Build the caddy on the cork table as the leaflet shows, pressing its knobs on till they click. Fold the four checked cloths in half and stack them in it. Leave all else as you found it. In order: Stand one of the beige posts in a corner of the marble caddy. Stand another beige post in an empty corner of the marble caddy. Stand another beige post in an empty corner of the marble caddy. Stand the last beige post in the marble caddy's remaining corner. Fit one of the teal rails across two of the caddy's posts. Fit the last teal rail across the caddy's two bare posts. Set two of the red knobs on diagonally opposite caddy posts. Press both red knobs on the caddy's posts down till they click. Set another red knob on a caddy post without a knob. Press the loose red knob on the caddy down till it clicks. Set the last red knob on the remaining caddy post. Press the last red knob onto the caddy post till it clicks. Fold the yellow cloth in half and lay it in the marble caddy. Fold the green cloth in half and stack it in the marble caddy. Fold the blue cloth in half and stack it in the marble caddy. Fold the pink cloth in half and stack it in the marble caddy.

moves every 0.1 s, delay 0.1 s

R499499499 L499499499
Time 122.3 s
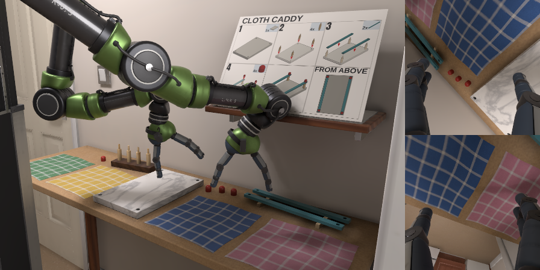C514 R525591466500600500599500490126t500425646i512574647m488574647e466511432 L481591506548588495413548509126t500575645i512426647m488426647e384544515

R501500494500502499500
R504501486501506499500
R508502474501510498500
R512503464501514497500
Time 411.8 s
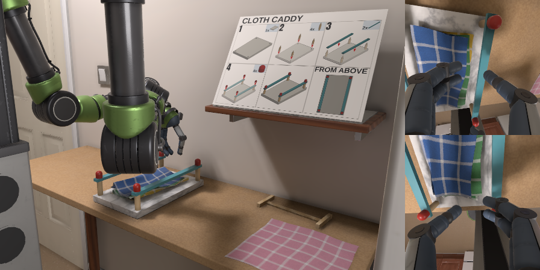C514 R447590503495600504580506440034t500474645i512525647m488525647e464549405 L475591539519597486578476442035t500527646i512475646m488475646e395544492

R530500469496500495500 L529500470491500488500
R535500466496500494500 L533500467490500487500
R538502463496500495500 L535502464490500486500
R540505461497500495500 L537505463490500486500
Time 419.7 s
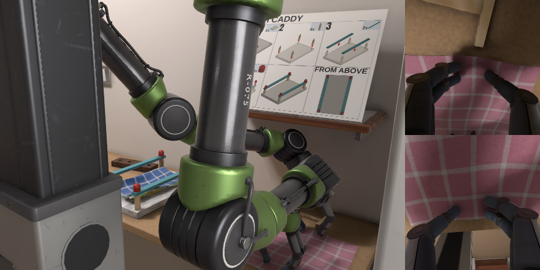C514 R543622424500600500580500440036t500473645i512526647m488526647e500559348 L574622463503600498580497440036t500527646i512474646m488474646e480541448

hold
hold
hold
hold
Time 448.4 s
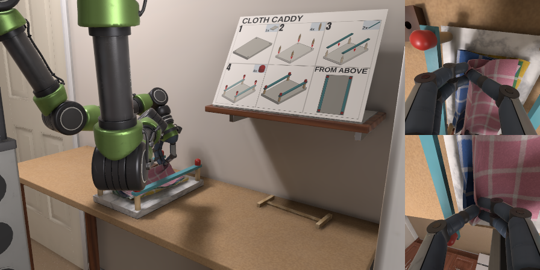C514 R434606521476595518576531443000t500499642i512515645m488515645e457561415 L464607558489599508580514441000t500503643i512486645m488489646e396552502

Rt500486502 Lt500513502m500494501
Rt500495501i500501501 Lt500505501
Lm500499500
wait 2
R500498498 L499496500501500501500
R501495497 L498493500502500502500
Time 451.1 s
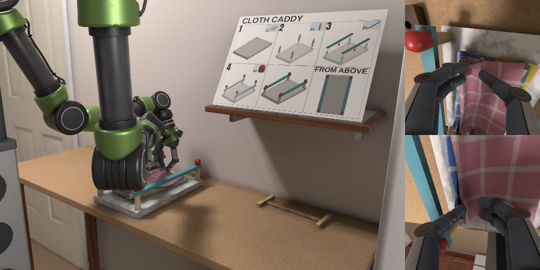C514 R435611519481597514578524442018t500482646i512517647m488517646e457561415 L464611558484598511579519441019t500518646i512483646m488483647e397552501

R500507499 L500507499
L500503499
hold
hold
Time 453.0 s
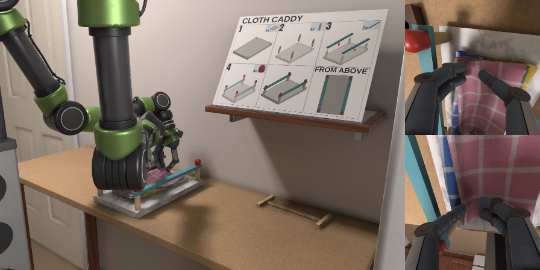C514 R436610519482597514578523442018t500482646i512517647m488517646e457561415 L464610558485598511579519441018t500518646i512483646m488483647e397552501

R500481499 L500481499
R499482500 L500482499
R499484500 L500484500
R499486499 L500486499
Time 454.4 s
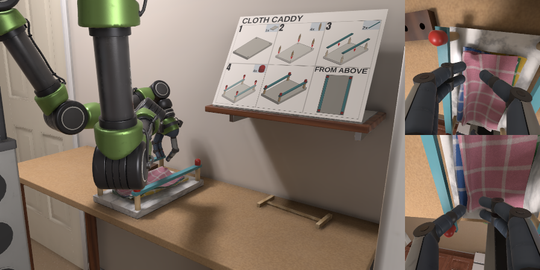C514 R436600519482597513578523442025t500478646i512520647m488520647e457561416 L464600558485598511579518441026t500522646i512479647m488479647e397552502

R500484495t500473500i500527500m500527500 L500484497498500498500t500527500i500473500m500473500
R500482493t500472499i500528499m500528499 L500481496498500497500t500528500i500472500m500472500
R501479491t500475500i500526500m500526500 L501479494498500496500t500525500i500472500m500472500
R501477487t500474499i500527499m500522500 L500477492497500496500t500522500i500478500m500478500
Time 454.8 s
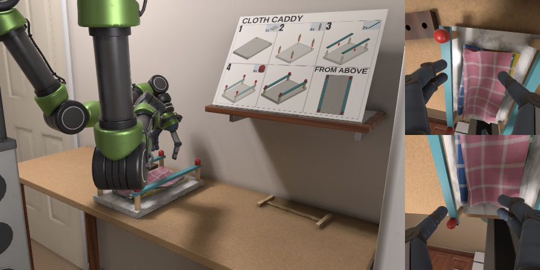C514 R436595518482597514578523442088t500447646i512551647m488551647e457561415 L464595557488599509579515441089t500554646i512448647m488448647e397552502

R502475483 L499475491497500496500
R501475481m500511499 L499474490496500495500t500511499i500490499m500490499
R501475480t500497500 L499475490496500495500
R501477481 L499477490496500495500
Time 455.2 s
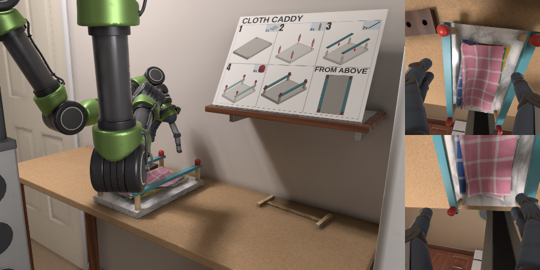C514 R437587513482597514578523442126t500425645i512574646m488571647e457561412 L464587554493600505580508441126t500573646i512428647m488428647e396552502

R501480482 L499480491497500496500
R501483485 L499482492498500497500
R501485487 L499485493498500498500
R501487489 L499487494498500498500
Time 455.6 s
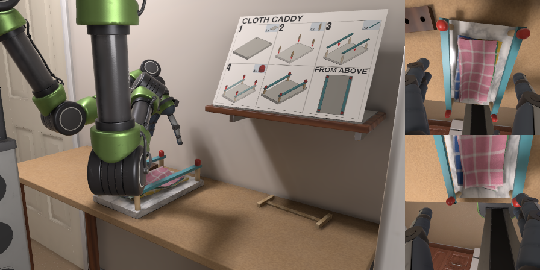C514 R437580507482597514578523442126t500425646i512574646m488574646e457561409 L464580551498600502580503440126t500576645i512426646m488426646e395553502

R500489490 L499489495498500498500
R500492493 L499492496
hold
hold
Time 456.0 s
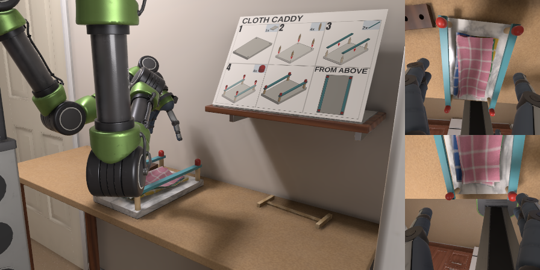C514 R437577504482597514578523442126t500425646i512574646m488574646e457561407 L464577550500600500580500440126t500576645i512426646m488426646e395553502

hold
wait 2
R499498499 L500498499
R499493499e500493501 L500493499e500493501
R499485499e500485501 L500485499e500485501
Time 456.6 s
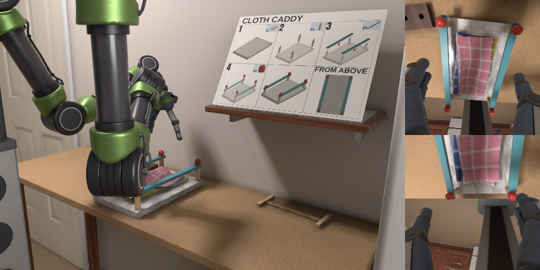C514 R437577504482597513578523442126t500425646i512574646m488574646e457561408 L464577550500600500580500440126t500576645i512426646m488426646e395553502

R500477499e500477502 L500476499e500477501
R500470499e500474503 L499469499e501473502
R499467499e500473504 L499466499e502472502
R499468499e500473503 L499468499e501472502
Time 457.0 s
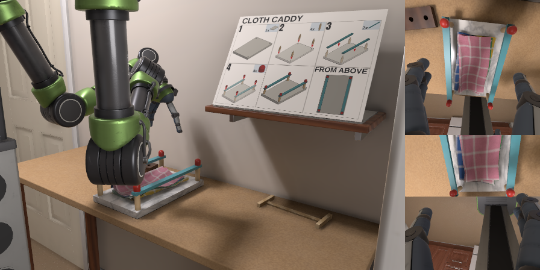C514 R437569505482597514578523442126t500425646i512574646m488574646e457555408 L464569550500600500580500440126t500576645i512426646m488426646e395547502

R499471499e500473502 L500471499e501472501
R500473499e500473501 L500473499e500473501
R500474499e500473501 L500474499e500473500
R500474499e500473501 L499473499e500473501
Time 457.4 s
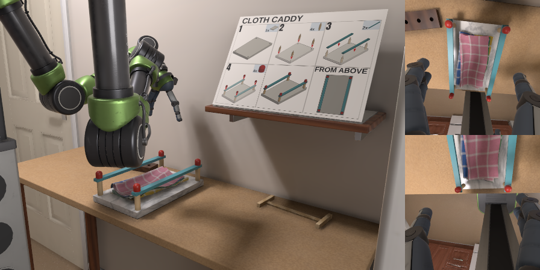C514 R437559505482597514578523442126t500425646i512574646m488574646e457546408 L464559550500600500580500440126t500576645i512426646m488426646e395538502

R499474499e500473501 L499473499e500473500
R499473498e500473501 L499472499e500473501
R499474498e500473501 L500474499e500473501
R499477499e500473499 L500477499e499474500
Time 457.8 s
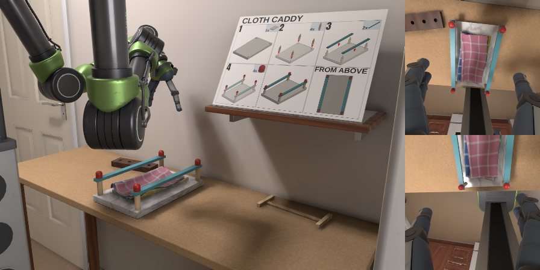C514 R437550504482597513578523442126t500425646i512574646m488574646e457537408 L464550550500600500580500440126t500576645i512426646m488426646e395529502

R500485499e500478498 L500485499e499479499
hold
L499497499
hold
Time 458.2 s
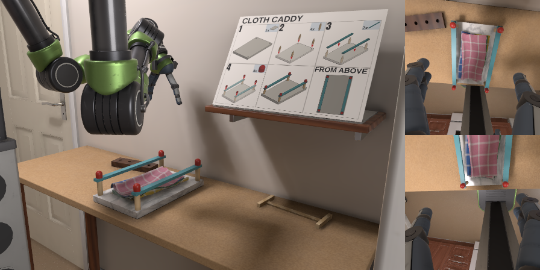C514 R437546504482597513578522442126t500425646i512574646m488574646e457530407 L464546550500600500580500440126t500576645i512426646m488426646e395521502

hold
hold
hold
hold
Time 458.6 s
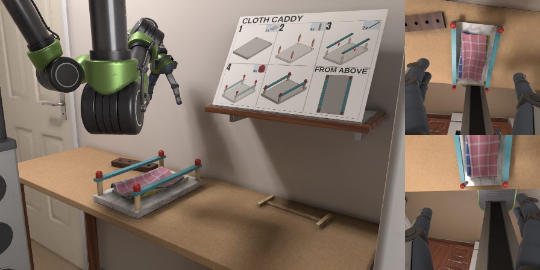C514 R437546504482597513578523442126t500425646i512574646m488574646e457530407 L464546550500600500580500440126t500576645i512426646m488426646e395521502

R499499499
hold
hold
hold
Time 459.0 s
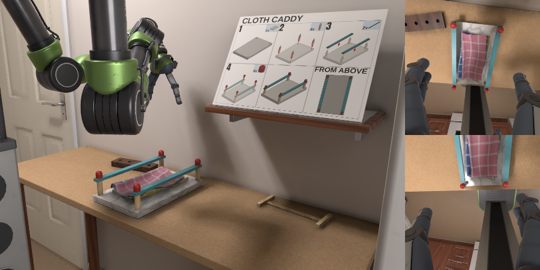C514 R437546504482597513578523442126t500425646i512574646m488574646e457530407 L464546550500600500580500440126t500576645i512426646m488426646e395521502

done
